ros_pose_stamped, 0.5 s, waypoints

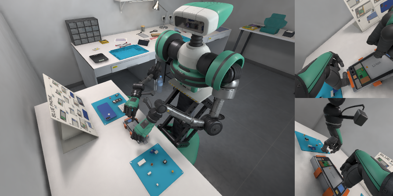R 459 -21 875, 44 37 -82, 62 53 57, 0, tips 21 44 80, 18 46 124, 6 44 74, -10 40 66, -22 39 60. L 480 93 851, 4 -2 -100, -100 -2 -4, 8, tips 18 -30 107, 18 -64 108, 6 -43 74, -10 -40 66, -21 -39 60. Base. Camera 719 471 1527, -45 -60 -66, -81 59 2
right_pose: {position: {x: 0.4589, y: -0.0210, z: 0.8747}, orientation: {x: 0.400, y: 0.865, z: 0.274, w: 0.126}}
right_gripper: {position: 0.0000}
right_thumb: {thumb_x: 0.0213, thumb_y: 0.0440, thumb_z: 0.0802}
right_index: {index_x: 0.0177, index_y: 0.0456, index_z: 0.1237}
right_middle: {middle_x: 0.0060, middle_y: 0.0436, middle_z: 0.0743}
right_ring: {ring_x: -0.0100, ring_y: 0.0398, ring_z: 0.0661}
right_little: {little_x: -0.0221, little_y: 0.0387, little_z: 0.0596}
left_pose: {position: {x: 0.4798, y: 0.0927, z: 0.8514}, orientation: {x: -0.714, y: 0.700, z: -0.021, w: 0.005}}
left_gripper: {position: 0.0085}
left_thumb: {thumb_x: 0.0179, thumb_y: -0.0302, thumb_z: 0.1070}
left_index: {index_x: 0.0179, index_y: -0.0640, index_z: 0.1081}
left_middle: {middle_x: 0.0063, middle_y: -0.0433, middle_z: 0.0738}
left_ring: {ring_x: -0.0101, ring_y: -0.0400, ring_z: 0.0655}
left_little: {little_x: -0.0209, little_y: -0.0392, little_z: 0.0596}
base: {forward: 0.0000, left: 0.0000, turn_left: 0.000}

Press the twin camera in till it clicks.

right_pose: {position: {x: 0.4774, y: 0.0645, z: 0.8675}, orientation: {x: 0.402, y: 0.865, z: 0.274, w: 0.127}}
right_thumb: {thumb_x: 0.0214, thumb_y: 0.0445, thumb_z: 0.0802}
right_index: {index_x: 0.0174, index_y: 0.0478, index_z: 0.1242}
right_middle: {middle_x: 0.0060, middle_y: 0.0436, middle_z: 0.0740}
right_ring: {ring_x: -0.0101, ring_y: 0.0398, ring_z: 0.0660}
right_little: {little_x: -0.0221, little_y: 0.0387, little_z: 0.0595}
left_pose: {position: {x: 0.4983, y: 0.2021, z: 0.8545}, orientation: {x: -0.806, y: 0.592, z: -0.016, w: 0.019}}
left_gripper: {position: 0.0072}
left_thumb: {thumb_x: 0.0169, thumb_y: -0.0308, thumb_z: 0.1067}
left_index: {index_x: 0.0181, index_y: -0.0630, index_z: 0.1072}
left_middle: {middle_x: 0.0063, middle_y: -0.0434, middle_z: 0.0751}
left_ring: {ring_x: -0.0101, ring_y: -0.0400, ring_z: 0.0667}
left_little: {little_x: -0.0212, little_y: -0.0392, little_z: 0.0604}
base: {forward: -0.0001, left: 0.0001, turn_left: 0.000}
